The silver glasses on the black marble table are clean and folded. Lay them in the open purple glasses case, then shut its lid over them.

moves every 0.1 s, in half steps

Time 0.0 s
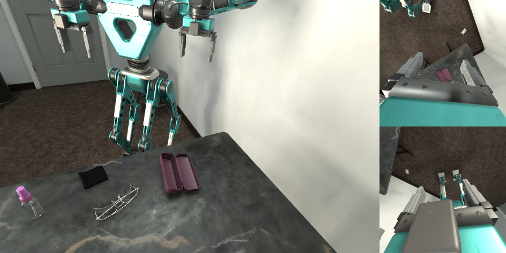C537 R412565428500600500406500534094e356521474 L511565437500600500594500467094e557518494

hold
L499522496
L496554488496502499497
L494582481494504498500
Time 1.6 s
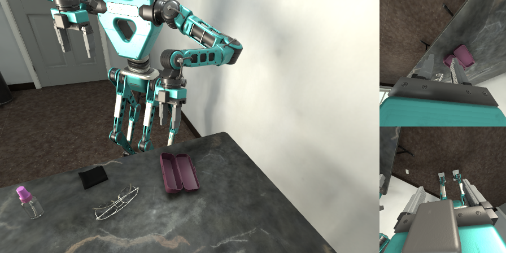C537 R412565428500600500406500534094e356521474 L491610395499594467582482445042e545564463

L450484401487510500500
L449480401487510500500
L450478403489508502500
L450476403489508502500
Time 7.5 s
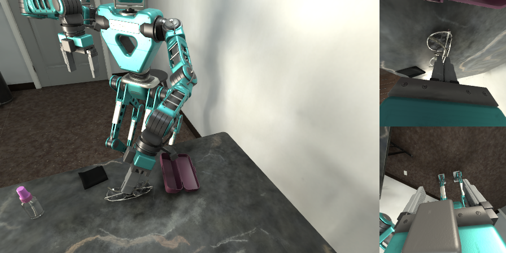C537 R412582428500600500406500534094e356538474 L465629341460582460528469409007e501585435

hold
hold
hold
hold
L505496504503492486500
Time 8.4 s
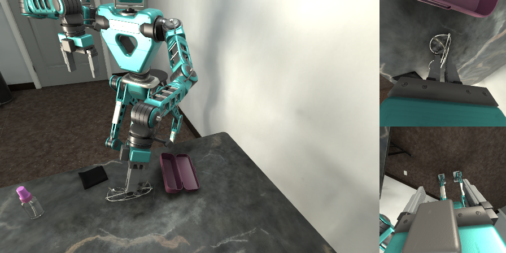C537 R412582428500600500406500534094e356538474 L468628342483589459533466412016e501584435

L513500505504482470500
L513502505504482470500
L516506504504480470500
L514506503504480472500
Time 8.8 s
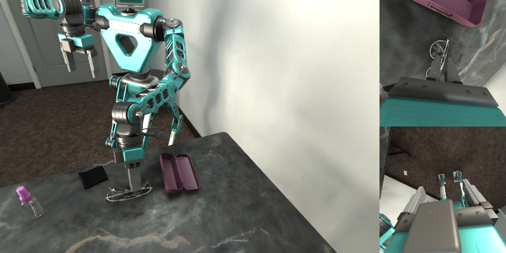C537 R412582428500600500406500534094e356538474 L472629343513592462538460417016e494581433

L515506501503482474500
L511508500503486480500
L505508498503492486500
L503506499
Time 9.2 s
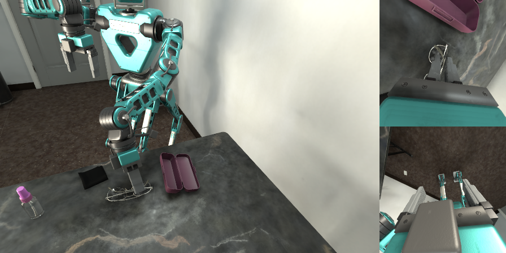C537 R412582428500600500406500534094e356538474 L474631343529589466539456419016e483577431

hold
hold
hold
L498502499500500500497
L500500500500500500496
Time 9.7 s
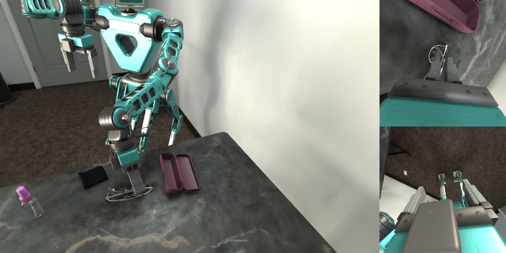C537 R412582428500600500406500534094e356538474 L474631343529589466539456419016e483577431

hold
L500500500500500500497
hold
L500502500500500500497
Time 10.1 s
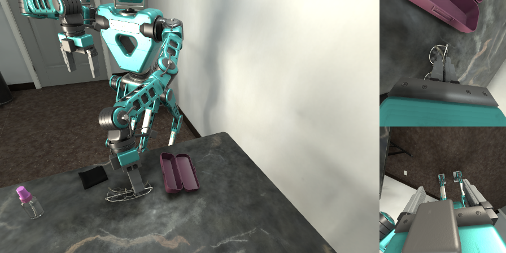C537 R412582428500600500406500534094e356538474 L474631343529589466539456419008e483577431

hold
hold
L500500500
L502488501
L502474501502506501500
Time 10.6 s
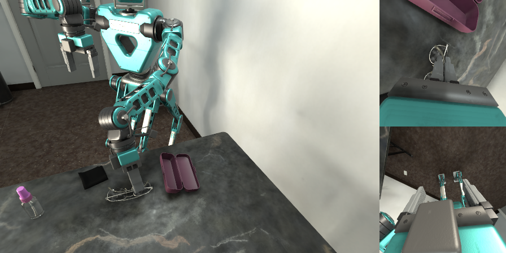C537 R412582428500600500406500534094e356538474 L474630343529589466539456419007e483577431

L504468501506518502500
L507468505509528503500
L509470505512534502500
L511472506512534502500
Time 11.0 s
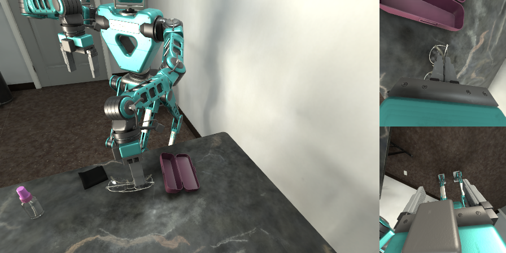C537 R412582428500600500406500534094e356538474 L475623344521592467523462410007e490576431

L512476507512534502500
L516478508513534500500
L518480509511534498500
L520482509511534498500
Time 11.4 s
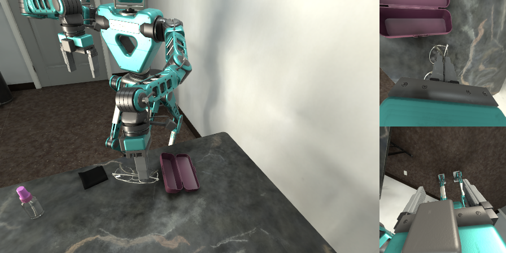C537 R412582428500600500406500534094e356538474 L479618346513595471499471404007e496573431

L522486510511534498500
L524488511511534498500
L524488511511534498500
L524490511512534496500
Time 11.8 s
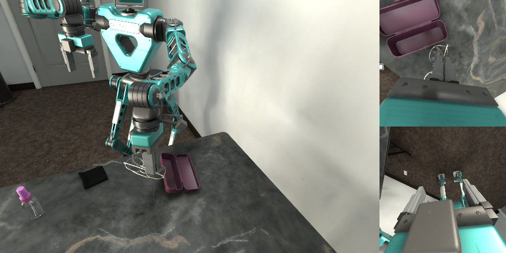C537 R412582428500600500406500534094e356538474 L484615348508597477473480406007e499571431

L522494510511534493500
L524496511511534493500
L526498511509532493500
L524498511509532493500
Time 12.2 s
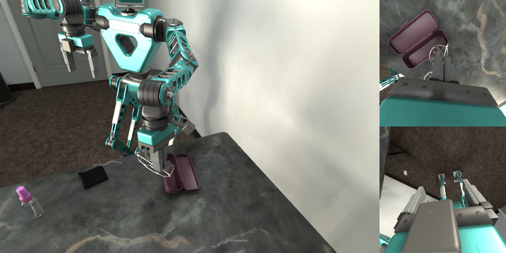C537 R412582428500600500406500534094e356538474 L489614350507598483449489415007e501569431

L522500510509534493500
L520502509507534492500
L520504509508534490500e510494502
L519504507508534490500e506490500
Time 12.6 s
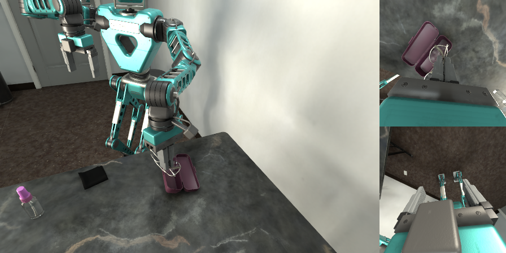C537 R412582428500600500406500534094e356538474 L494614353510599487428498431007e503569432

L515504505506534489500
L511508504506534489500
L509510503504534489500
L506508502503532491500
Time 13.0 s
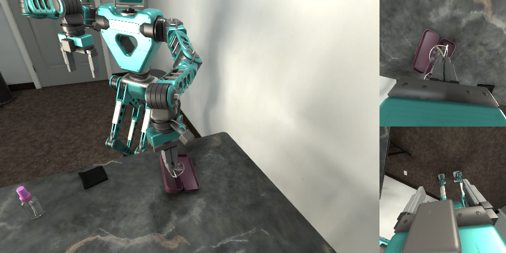C537 R412582428500600500406500534094e356538474 L496616354514598488414506449007e504569432

L504508501503524492500
L500506500501514496500
hold
hold
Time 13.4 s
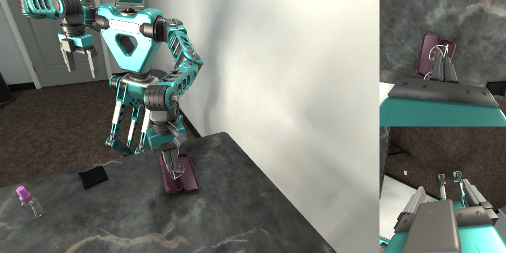C537 R412582428500600500406500534094e356538474 L497617354516598487408511463007e505569432

L497514497496504501500
L494526494493510502500
L491528495
L491524497499502502500
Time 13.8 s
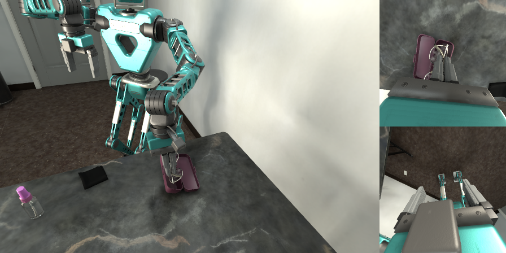C537 R412582428500600500406500534094e356538474 L496621353515597483406509467007e506572433

L488520498
L488514498
L490512499
L490512498
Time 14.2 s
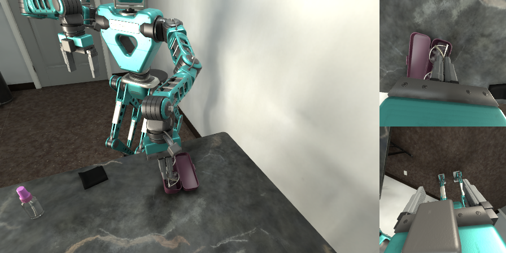C537 R412582428500600500406500534094e356538474 L493625352514598484406508467007e504573433

L492510497
L494508498498500499506
hold
L504500501500500500500
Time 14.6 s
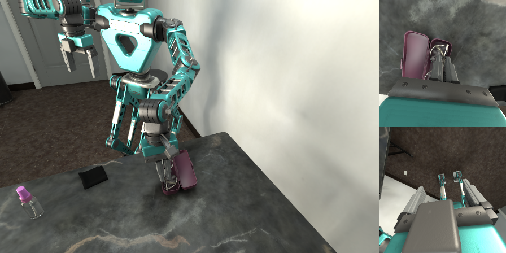C537 R412582428500600500406500534094e356538474 L492627352515597483406508467013e503574433

hold
hold
hold
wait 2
L501486504499500504500
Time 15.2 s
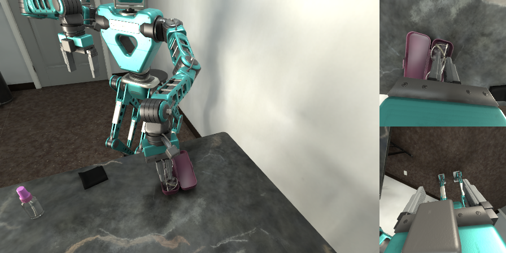C537 R412582428500600500406500534094e356538474 L492627352515597483406508467013e503574433

L503474510499500508503
L512470519495502519500
L518472526492504529506
L531476532492504535500
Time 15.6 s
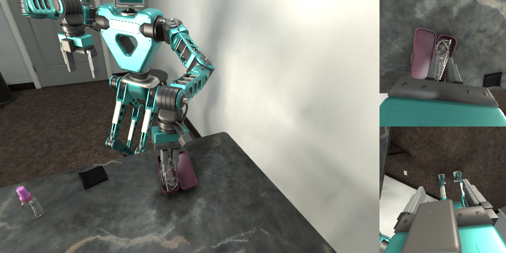C537 R412582428500600500406500534094e356538474 L495620357497598478405491469019e516575437

L534482536492504535500
L540488538492504535500
L542494538492504535500
L540502538492504535500
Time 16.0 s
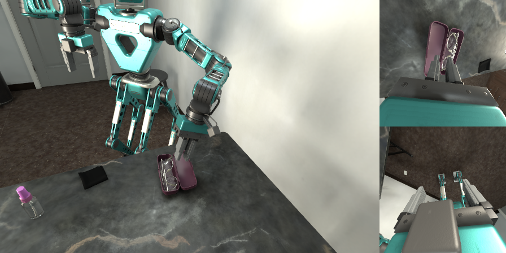C537 R412582428500600500406500534094e356538474 L504618365471592472411464474019e535577450

L538506537492504535500
L533510533492504533500
L527514527492504533500
L517520519492504535500e526496535
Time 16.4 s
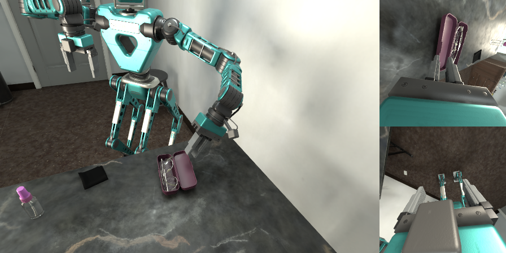C537 R412582428500600500406500534094e356538474 L511621372448579468422440479019e546577462

L509524512492502533500
L499522504494500521500
L492518497497500509500
L492510497
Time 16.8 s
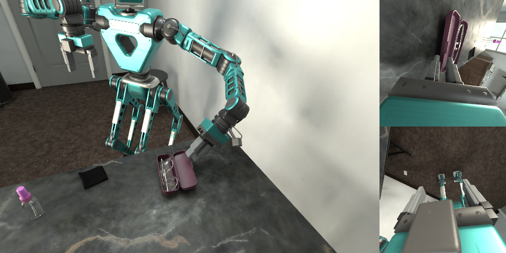C537 R412582428500600500406500534094e356538474 L510625373437570465431430482019e547579465

hold
hold
hold
L492512497502502501500
L484522496
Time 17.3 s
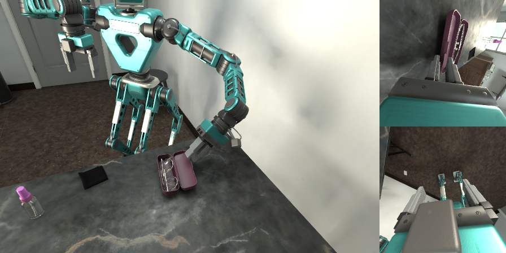C537 R412582428500600500406500534094e356538474 L510626372437570466431430482019e546580464

L482522496
L486514497
L492508497
hold
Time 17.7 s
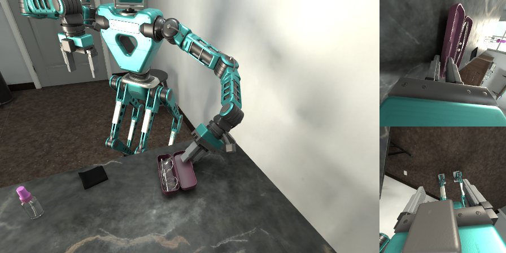C537 R412582428500600500406500534094e356538474 L507630372437570466431430482019e545582463

L500500500
L500498500499500502497
hold
hold
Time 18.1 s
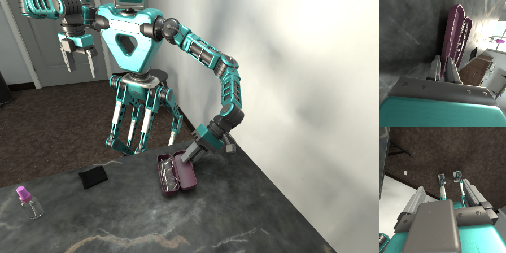C537 R412582428500600500406500534094e356538474 L507629372436569466432429482016e545582463

L500500500500500500497
hold
L500500500500500500497
hold
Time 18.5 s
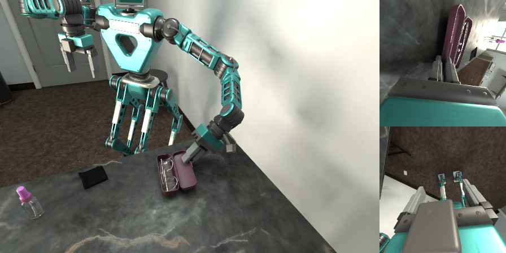C537 R412582428500600500406500534094e356538474 L507629372436569466432429482011e545582463

L500500500500500500497
hold
hold
L500500500501500498500
L502496501504500489500
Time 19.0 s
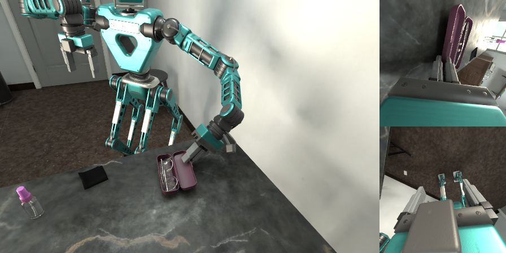C537 R412582428500600500406500534094e356538474 L507630372437570466432429482010e545582463

L502492501506500479500
L499490502506500472500
L499490502507500469500
L500488500510500467500
